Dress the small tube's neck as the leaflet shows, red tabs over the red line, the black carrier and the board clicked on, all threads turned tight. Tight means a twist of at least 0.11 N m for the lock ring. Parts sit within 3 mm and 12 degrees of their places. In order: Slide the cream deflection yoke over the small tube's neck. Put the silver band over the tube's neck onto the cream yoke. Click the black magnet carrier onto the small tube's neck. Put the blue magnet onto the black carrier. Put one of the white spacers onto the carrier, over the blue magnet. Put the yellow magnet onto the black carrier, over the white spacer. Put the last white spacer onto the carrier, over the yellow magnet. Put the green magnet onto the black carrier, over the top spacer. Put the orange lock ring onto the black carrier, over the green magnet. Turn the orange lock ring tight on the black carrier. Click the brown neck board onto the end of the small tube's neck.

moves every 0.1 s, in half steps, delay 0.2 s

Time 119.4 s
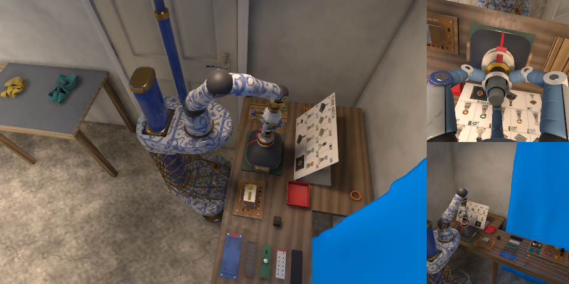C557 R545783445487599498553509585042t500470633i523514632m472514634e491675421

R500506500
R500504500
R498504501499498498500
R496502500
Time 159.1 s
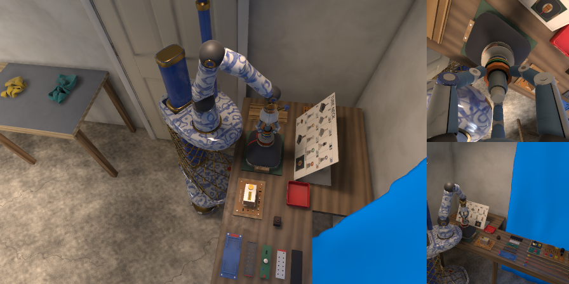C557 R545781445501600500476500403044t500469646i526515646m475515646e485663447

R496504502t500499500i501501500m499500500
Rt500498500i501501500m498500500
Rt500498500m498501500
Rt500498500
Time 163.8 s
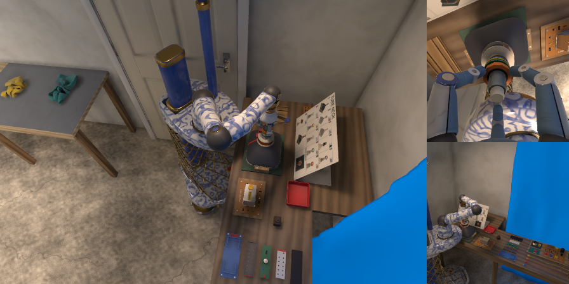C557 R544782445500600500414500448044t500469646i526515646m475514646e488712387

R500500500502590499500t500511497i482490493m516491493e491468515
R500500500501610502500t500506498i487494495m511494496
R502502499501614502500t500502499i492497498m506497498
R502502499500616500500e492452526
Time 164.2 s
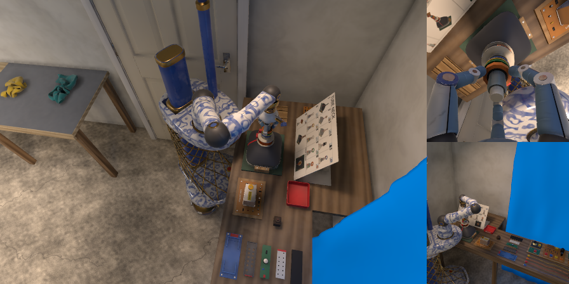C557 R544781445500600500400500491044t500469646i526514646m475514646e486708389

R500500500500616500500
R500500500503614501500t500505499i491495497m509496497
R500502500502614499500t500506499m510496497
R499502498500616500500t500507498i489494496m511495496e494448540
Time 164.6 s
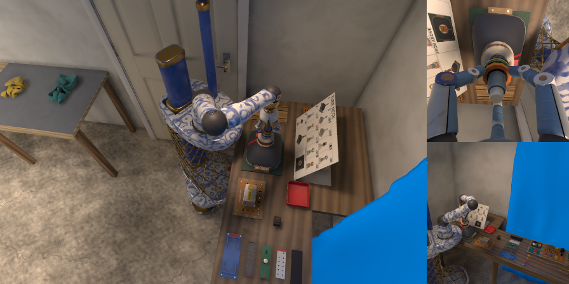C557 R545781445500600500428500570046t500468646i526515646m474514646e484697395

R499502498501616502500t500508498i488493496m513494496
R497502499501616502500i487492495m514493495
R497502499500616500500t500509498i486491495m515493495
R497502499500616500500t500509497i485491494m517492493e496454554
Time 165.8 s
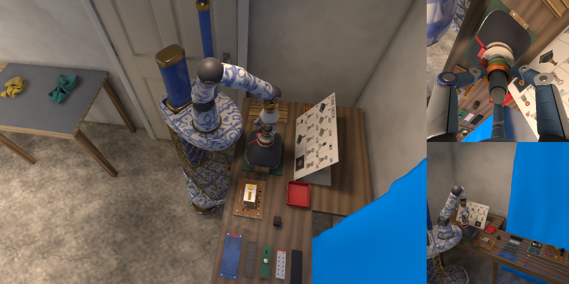C557 R545781445500600500598500479044t500470645i526516646m475516646e483668430

R495504502501614502500
R496504502501614502500
R496504502501616502500
R495504502501616502500e507498519
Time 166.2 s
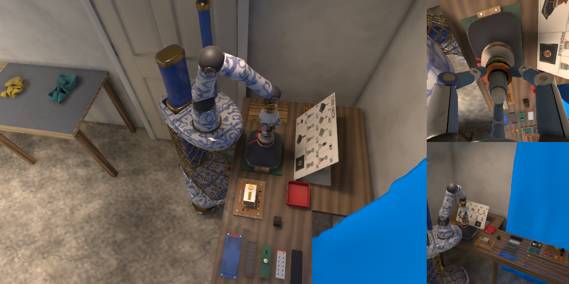C557 R545781445501600500548500412044t500470645i526515646m475516646e484664441

R496504502501606502500t500507498i486493495m511493495
R496504502500568500500t500502500i495498499m504497499
R497504503t500500499i500501500m499501500
Rt500499500i501501500m499501500
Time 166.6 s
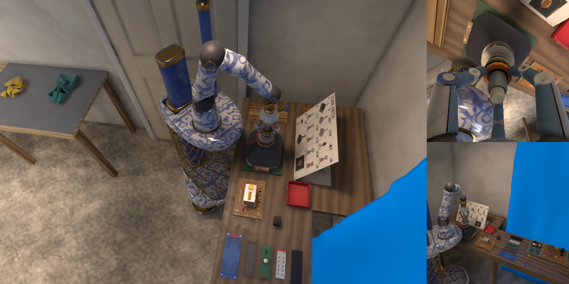C557 R545781445500600500471500404044t500469646i527514646m476515646e485663446

R496504502501498502500t500499500i501501500m498501500
Rt500498500i501501500m498501500
Rt500498500i501501500m498501500
Rt500498500i501501500
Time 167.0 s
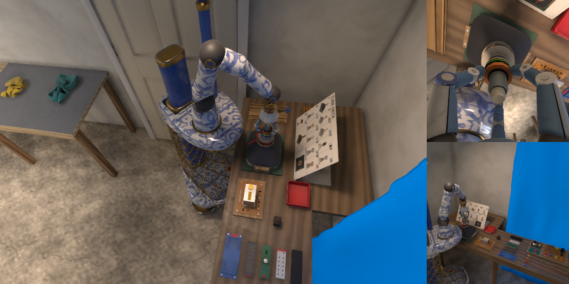C557 R545782445501600500466500406049t500467646i529516647m474517646e485663447

R501500502500492500500t500499500
R501500502500452500500t500501500
R500500500500408500500
R499500498500388500500e496506471
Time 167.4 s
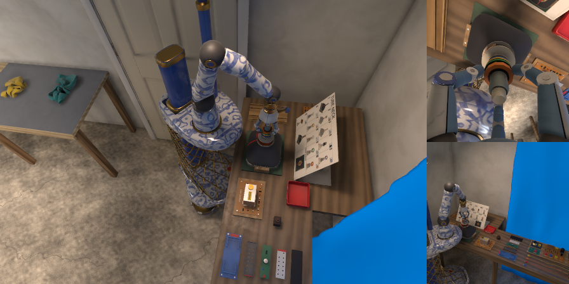C557 R545782445500600500472500404053t500465646i531517647m472518646e485663447

R500500500500384500500
R500500500500386500500
R500500500500386500500
R500500500500384500500t500499500m498501500e494514452
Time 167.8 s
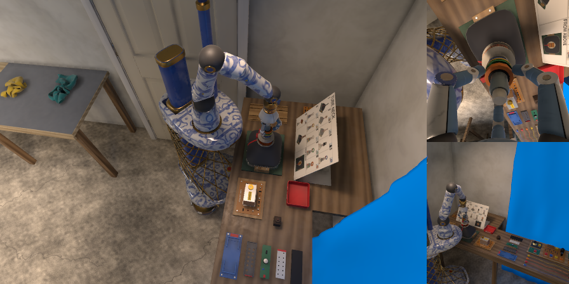C557 R545782445500600500552500414052t500467646i531518647m472518646e485664442

R500500500500386500500m498501500
R500498500500386500500m498501500
R500498500500384500500m499500500e495528436
R500500500500386500500t500499501
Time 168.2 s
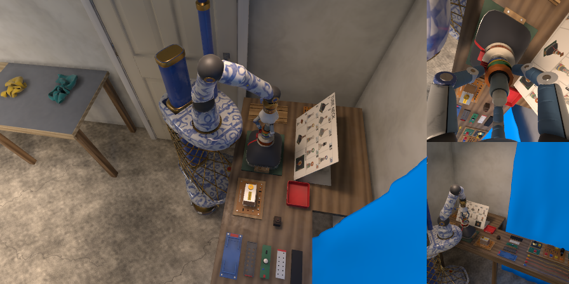C557 R545782445500600500599500484054t500466646i531518647m470519646e483667433

R500500500500386500500
R501500502500384500500m499499500e500544432
R500500500500386500500t500499500
R499500498500384500500
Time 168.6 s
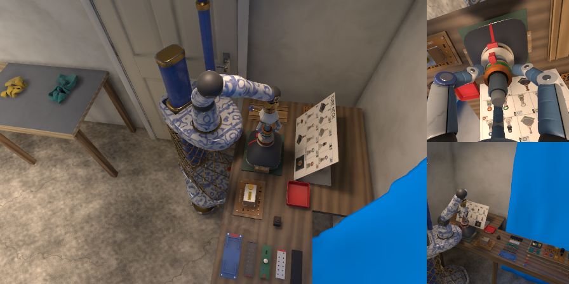C557 R545782445500600500577500564055t500465647i531517647m470519646e482673419

R500498500497384499500i500501500
R500498500497386499500e506554447
R500500500500386500500
R500500500500386500500
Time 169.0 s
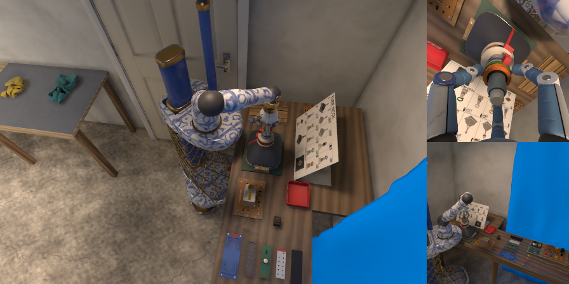C557 R545782445500600500500500600056t500464646i531518647m469518646e482683406

R500500500499386498500
R500500500499386498500
R500500500498386501500e514554467
R500500500498386501500
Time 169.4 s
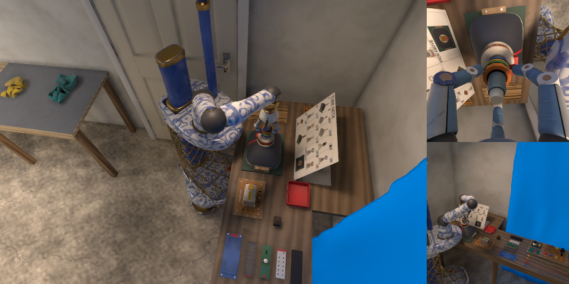C557 R545782445500600500425500566056t500464646i531518647m469518646e484695396

R501500502499384498500
R500500500499384498500e510550478
R500500500498394501500
R500500500498432501500
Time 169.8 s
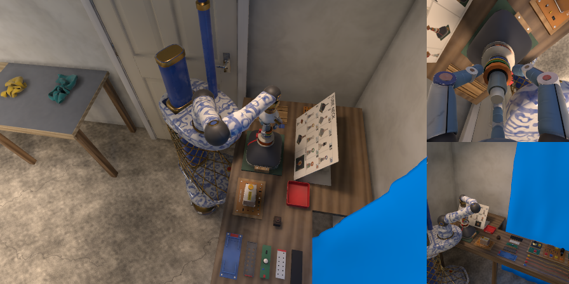C557 R545782445500600500401500486056t500464646i531518647m469518646e486706390

R500500500500476500500
hold
hold
Rt500502500i498498500m502499500
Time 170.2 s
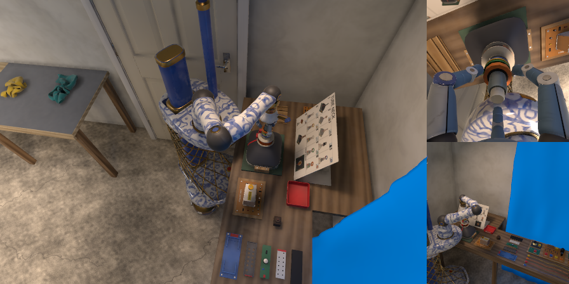C557 R544782445500600500415500447056t500464646i531518647m469518646e488712387

Rt500505500i496497500m504498500
Ri496497500
Rt500505500i496497500m504498500
Rt500499500i500499500m504498500
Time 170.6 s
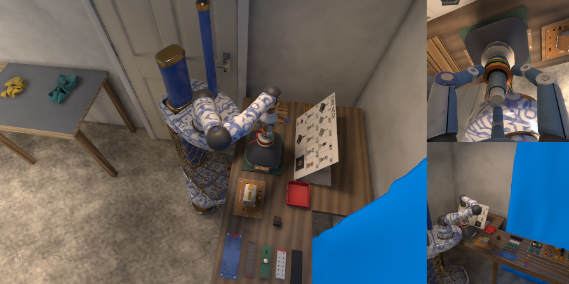C557 R544782445500600500415500448051t500467646i529517647m471517646e488713387

Rm504498500
Rt500507498i492495497m507496498
Rt500514496i483491494m514492494
R500500500500508500500t500519494i477487490m520488490
R500500500500548500500t500517494e496484506
R500500500500590500500m520489491
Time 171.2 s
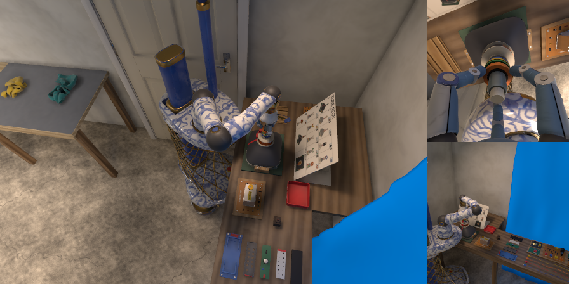C557 R545782445500600500414500448045t500469646i527515646m474515646e488712387

R500500500500612500500t500514495i483490492m516491493
R500502500500616500500t500509497i489493495m511495496e490452522
R500502500502614499500t500504499i494496498m506498498
R500502500503616501500
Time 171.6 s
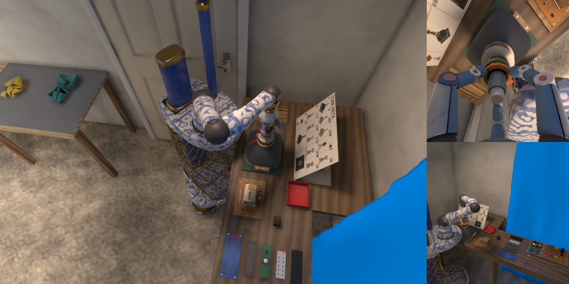C557 R545782445500600500401500512044t500469646i526515646m475514646e486705390

R498500501501616502500e493450532
R498500501501616502500
R498502501500614500500t500506498m507496498
R498502501500616500500
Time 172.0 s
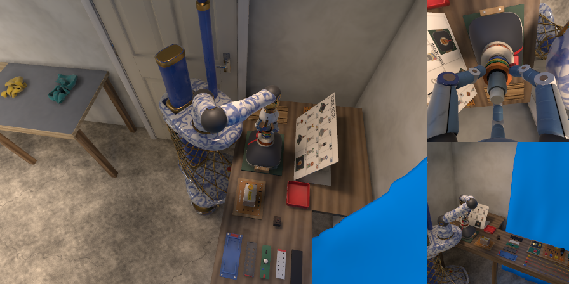C557 R545782445500600500444500583046t500468647i526515646m474515646e484695396

R498502501501614502500t500507498i493495497m508496497e496452544
R497502499503616501500i492495497m510496497
R497502499503616501500
R496502502501614502500t500508498i491493497m511495497
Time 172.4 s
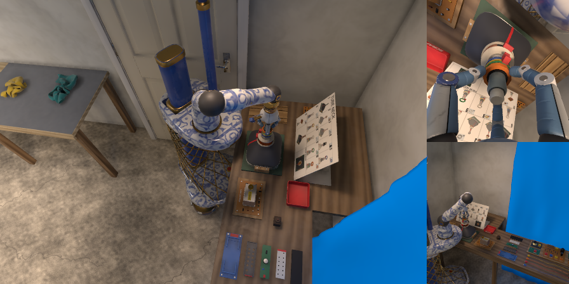C557 R545782445500600500527500596046t500468646i526516646m473515646e483683406

R496502502501616502500e502458561
R496502502500616500500
R496502502500616500500
R496504502501616502500e507472558
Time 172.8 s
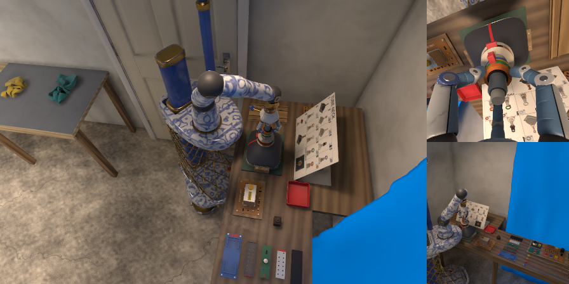C557 R545782445500600500591500542045t500470646i526516646m473516646e483673419

R496504502501616502500
R496504502501614502500
R496504502501614502500t500507498i489491496m512492496e507486543
R496504502500614500500t500508497i487491495m513491495
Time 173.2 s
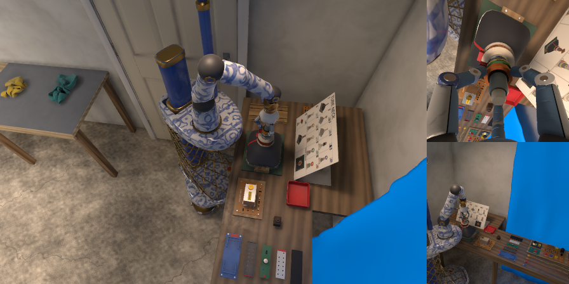C557 R545782445500600500591500458045t500470646i527517646m474517646e484667433

R496504502500614500500t500509497i486490494m514491494
R496504502501614502500t500510497i484490494e506494523
R496504502501616502500
R496504502501608502500t500508498i487493496m510493497
